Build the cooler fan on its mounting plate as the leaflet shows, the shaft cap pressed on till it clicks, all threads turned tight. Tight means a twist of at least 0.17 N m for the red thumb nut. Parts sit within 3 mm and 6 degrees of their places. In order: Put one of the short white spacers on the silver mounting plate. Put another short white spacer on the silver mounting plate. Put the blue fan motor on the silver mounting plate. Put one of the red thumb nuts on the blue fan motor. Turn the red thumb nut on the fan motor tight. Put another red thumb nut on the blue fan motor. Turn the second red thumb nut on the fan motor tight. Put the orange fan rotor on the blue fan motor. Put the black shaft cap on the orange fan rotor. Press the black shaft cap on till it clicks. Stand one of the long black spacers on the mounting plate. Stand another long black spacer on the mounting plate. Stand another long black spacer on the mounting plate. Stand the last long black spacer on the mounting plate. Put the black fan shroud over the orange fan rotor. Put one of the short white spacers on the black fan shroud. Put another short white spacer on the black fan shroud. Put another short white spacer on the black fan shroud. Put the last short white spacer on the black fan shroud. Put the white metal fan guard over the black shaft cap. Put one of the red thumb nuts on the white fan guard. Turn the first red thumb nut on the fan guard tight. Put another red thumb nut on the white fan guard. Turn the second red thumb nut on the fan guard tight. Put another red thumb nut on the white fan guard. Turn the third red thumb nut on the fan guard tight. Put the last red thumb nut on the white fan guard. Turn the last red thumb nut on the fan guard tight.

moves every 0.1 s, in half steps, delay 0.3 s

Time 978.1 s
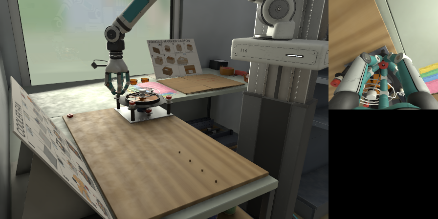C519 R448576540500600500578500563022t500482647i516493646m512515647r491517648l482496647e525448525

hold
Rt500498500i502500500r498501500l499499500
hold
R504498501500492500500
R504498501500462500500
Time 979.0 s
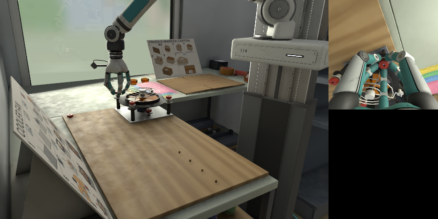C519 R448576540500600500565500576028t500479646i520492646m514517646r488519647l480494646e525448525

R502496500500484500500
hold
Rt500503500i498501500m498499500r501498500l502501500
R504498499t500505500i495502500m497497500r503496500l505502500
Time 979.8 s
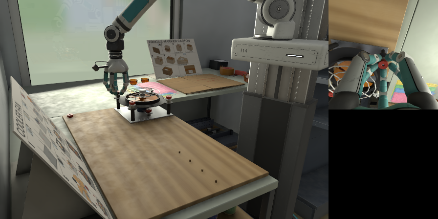C519 R448576540500600500527500596023t500481647i519494647m512516647r488517647l481494647e525448525

Rt500513492i481506488m489485489r512483488l519506488
Rt500516490i476508484m486480485r515479484l524507484
Rm486481486
R502496500500510500500m486482486
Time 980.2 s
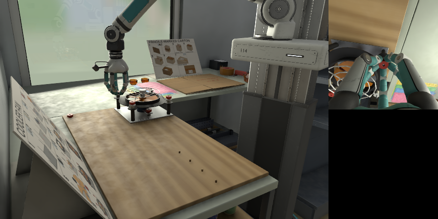C519 R448576540500600500527500596019t500484646i516494646m511515646r489515647l483495647e525449525

R502496500500520500500i479509485
R502496500500524502500
R502496500500524502500
R502496500500526500500
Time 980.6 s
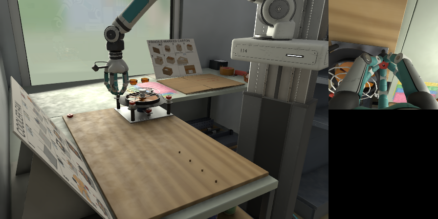C519 R448576540501600500534500594018t500485646i515493646m511514646r490515646l484496646e525449525

R502496500500526500500i479512485m483484486r512479485l524504485
R502496500500524500500
R502496500500524500500i479513485m481485486r510478485l524502485
R502496500500526500500
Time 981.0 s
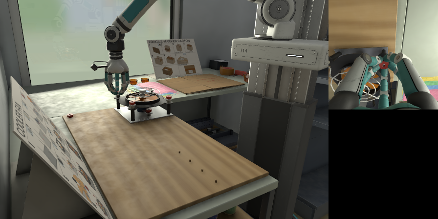C519 R448576540500600500548500588018t500485646i515492646m513512646r492516646l484497646e525449525

R502496500502526500500i479514485m480487486r508477485l523501486
R502496502502524500500
R502496502500526502500i480515485m478488486r507476485l523500486
R502496502500526502500
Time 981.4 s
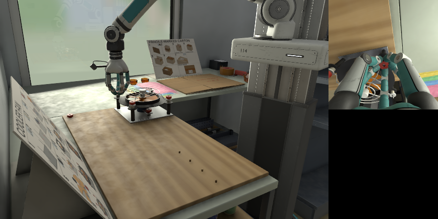C519 R448576540500600500564500576018t500485646i515493646m514512646r494517646l485497646e525449525

R502496502500524500500m477488486r506475485
R502496500500516500500
Rt501515491i481516485m476489486r506474485l523499486
hold
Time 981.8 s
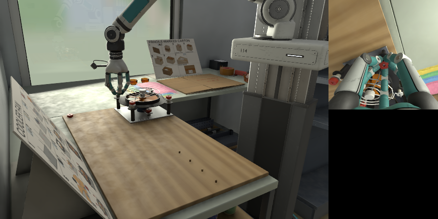C519 R448576540500600500575500566018t500485646i515493646m514512646r493517646l485496646e525448525

Rt501515491i481517485m475489485r505474485
R504496501t501511494i485510490m483491490r506482490l516502491
Rt500503499i496502498m496497498r502494498l504502498
Rt500499500i500498500m502499500r501500500l499502500
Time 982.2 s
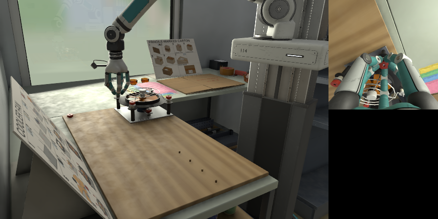C519 R448576540500600500578500563018t500485646i516496646m512513646r492516646l486493646e525448525

Ri500498500m502500500r501501500
Rt500500499i500499499r500501499l499501499
Rt500500499i500500499m500501499
Rt500497499i502499499m501503499r498502499l497500499
Ri503499500m502503500r498503500l497500500
Rt500497500m501502500r498502500l497500500
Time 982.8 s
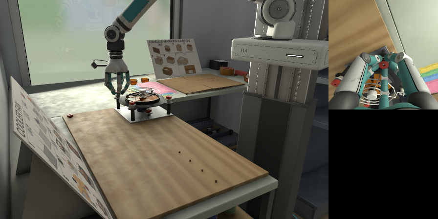C519 R448576540500600500578500562023t500482646i518493646m515513646r492518647l483493646e525448525

Rm499501500r498500500
Ri501501500m498501501r498499500l499500501
Rt500499501m498502501r498498500l499500501
Rr498499500
Rm499501500
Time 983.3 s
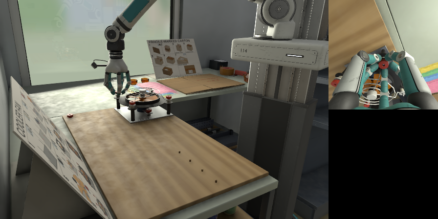C519 R448576540500600500578500562028t500479646i521492646m515517646r489520646l479493646e525448525

hold
R502494500
R502486500
R502472500
R504450499
R502430500
R502422500
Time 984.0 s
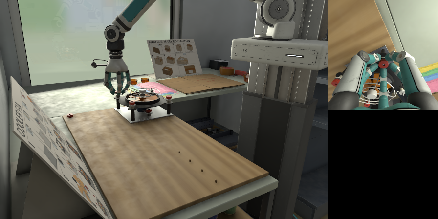C519 R448574540500600500578500562029t500478647i521493646m514518647r487519646l479493647e526447525

R504426501
R504444501
R502466500
R502484500
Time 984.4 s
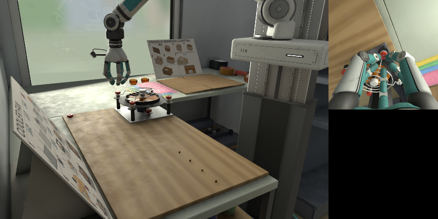C519 R448561540500600500578500562029t500478647i521493646m514518647r487519646l479493647e531438524

hold
hold
hold
B500498495
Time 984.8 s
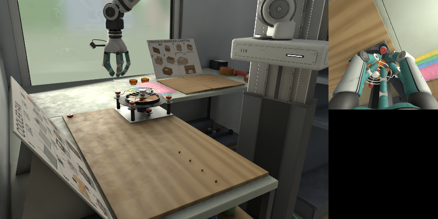C519 R448554540500600500578500562029t500478647i521493646m514518647r487519646l479493647e532436524

R502498498 B500493483
B499485467
B498478453
B497473441
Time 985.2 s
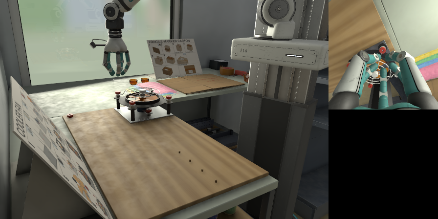C519 R448554544500600500580500561029t500478647i521493646m514518647r487519646l479493647e532436526

B497470433
B497468430
B497469431
B497472437
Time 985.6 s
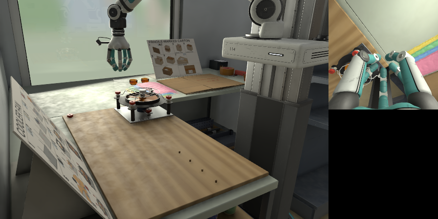C519 R447554574500600500587500549029t500478647i521493646m514518647r487519646l479493647e528436541

B497476446
B498482459
B499489475
hold
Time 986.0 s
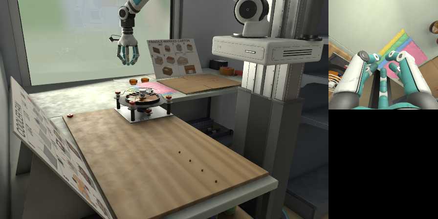C519 R454555620500600500596500529029t500478647i521493646m514518647r487519646l479493647e527436574

hold
hold
hold
hold
